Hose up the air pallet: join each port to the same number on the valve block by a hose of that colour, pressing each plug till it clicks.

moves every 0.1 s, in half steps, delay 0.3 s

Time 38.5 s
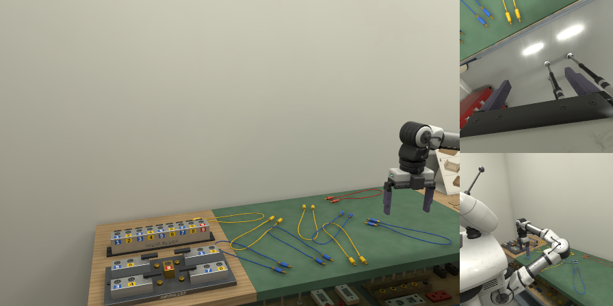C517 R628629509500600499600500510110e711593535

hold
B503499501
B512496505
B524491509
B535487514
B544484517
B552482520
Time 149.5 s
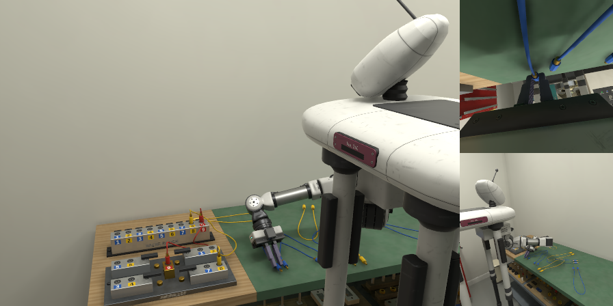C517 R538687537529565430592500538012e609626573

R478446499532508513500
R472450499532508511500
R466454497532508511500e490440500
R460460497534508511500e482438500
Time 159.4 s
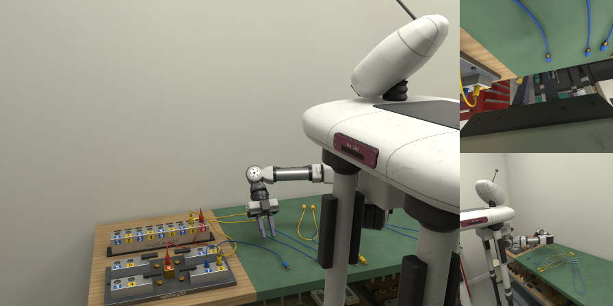C517 R534674557519574435596500528025e610622574

R512522486
R506512488500500500500
R502506494
hold
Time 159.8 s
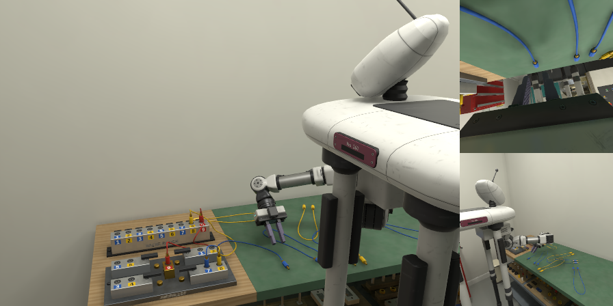C517 R542681557524564427595500531025e611620574

hold
hold
R504504488
R507510474
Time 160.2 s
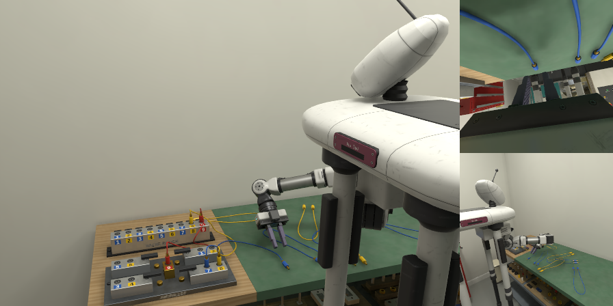C517 R543683555524564427595500531025e612621573

R511516462
R511520456
R509528462
R507532474500498500500
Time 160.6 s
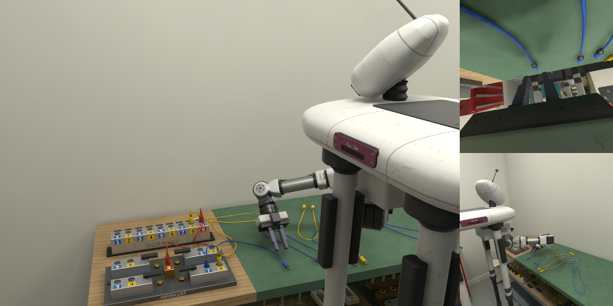C517 R544685550524564427595500531025e615623573

R506526486e502510498
R504518492e498502500
R502512496
R500508498
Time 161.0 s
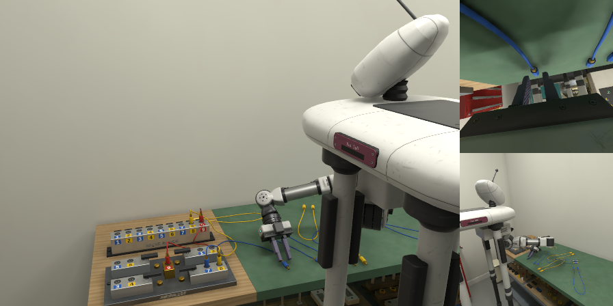C517 R546690544524564427595500532025e616626572

hold
hold
R500500500500500500474
hold
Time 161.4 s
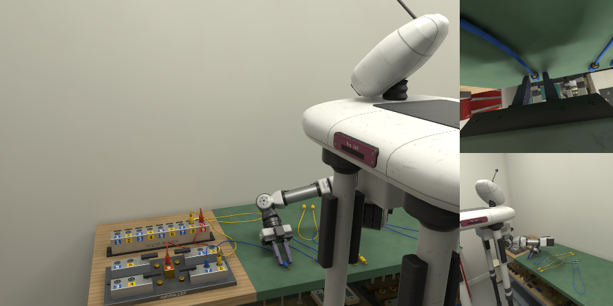C517 R546692544524564427595500532025e616626572

hold
hold
hold
hold
hold
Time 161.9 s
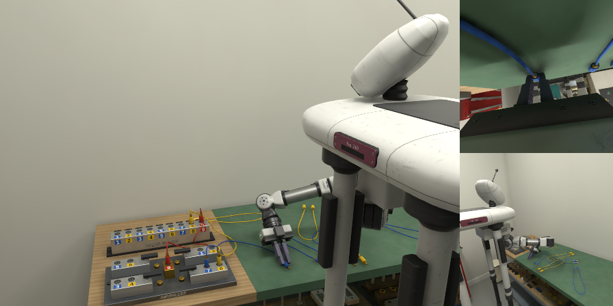C517 R546692544524564427595500532013e616626572

hold
R498484502
R496466502
R494444504506502502500
R492426506510506504500
R486416512520508507500e520434497
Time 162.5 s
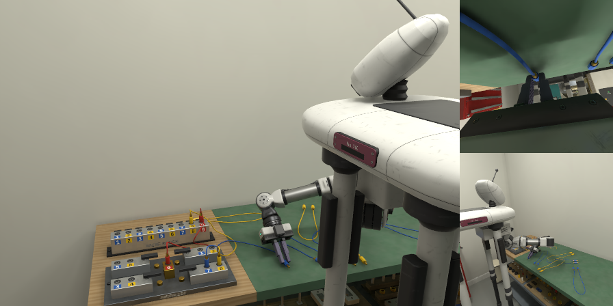C517 R546690544524564427595500532012e616626572

R478416519528510509500e516426496
R467424529530512507500e502430498
R455434537530514507500e494436498
R445450545532512507500
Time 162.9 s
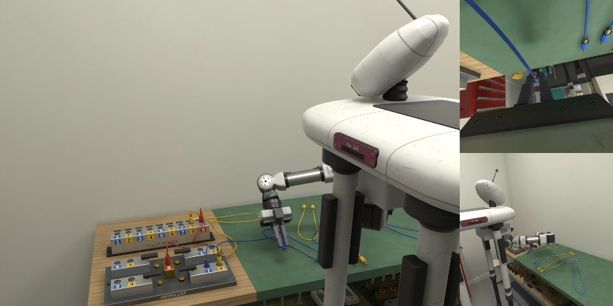C517 R543674546519574435596500528012e620616571

R439466552534512507500
R436478558534512507500
R434488558534512507500
R432496558534512505500e450464505
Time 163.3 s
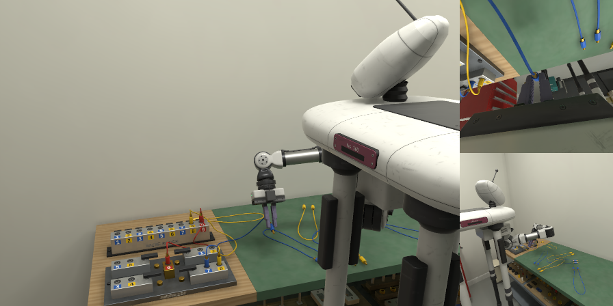C517 R533661555509588454598499518012e618602571

R431500556534512503500e444466506
R427500552534512503500e438468504
R423500546534512503500e432468500
R421502538534512501500
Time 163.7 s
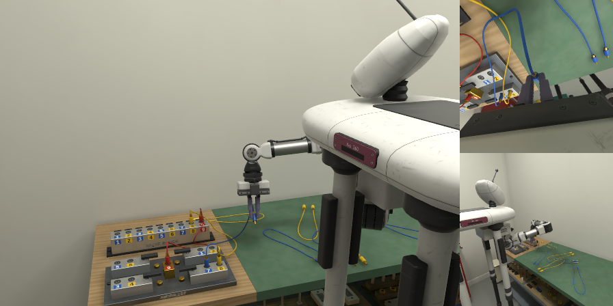C517 R517659569502598480600500508012e605592573

R417500532536512501500
R415500522536512501500
R412500512536512499500e408504494
R412502502534514497500
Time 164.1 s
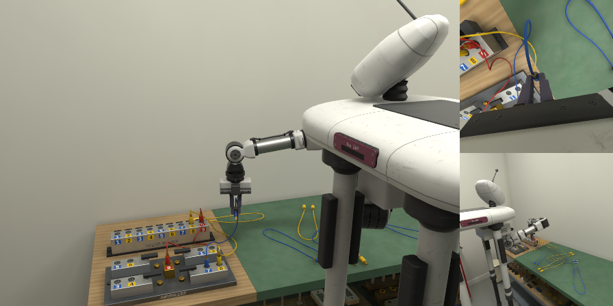C517 R502659577500600501600500500012e593588573

R412502496534514497500
R412502498536512497500
R410502504536512497500
R414504516534512495500e389512453
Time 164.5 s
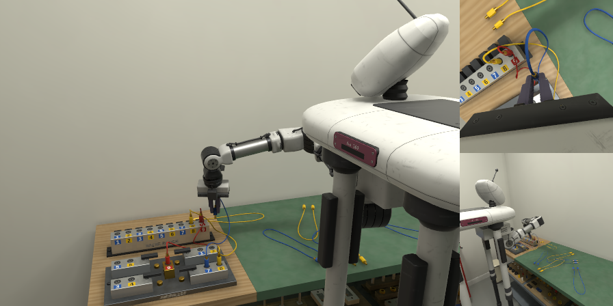C517 R480659579504595530599500489012e566587570

R419504530534512493500e395518447
R429506544532510493500e407528448
R439512552528508495500e421538454
R457522543518506496500e445540465
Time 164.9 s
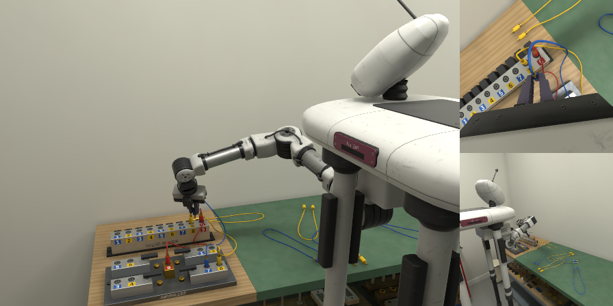C517 R461660582511585552598500479012e542589560

R473532529510502498500e463534477
R488530516
R498522506
R502512502
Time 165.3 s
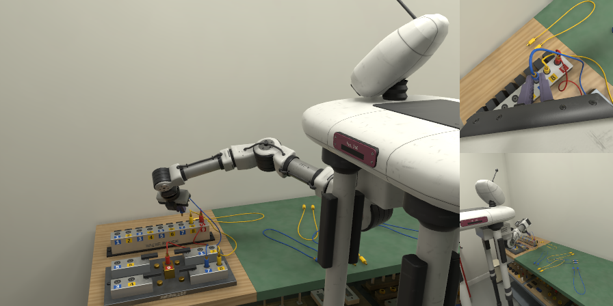C517 R451664591516576563597500475012e529597552

hold
R500502500
hold
hold
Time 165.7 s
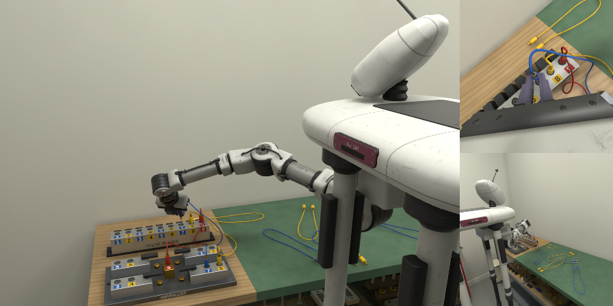C517 R450667592516576563597501475012e529599552

R500504500
R500508500502500498500
R498510498
R498510498
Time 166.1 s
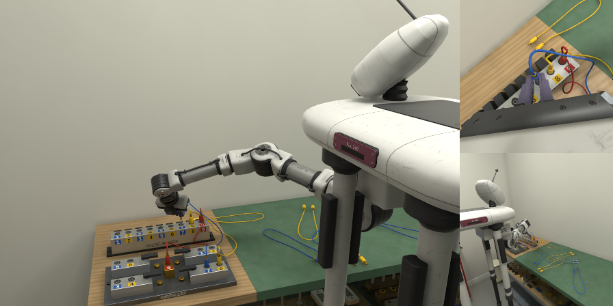C517 R450667592516576563597501475012e529599552

R500510498502500500500
R500510498
R500510498
R500510500
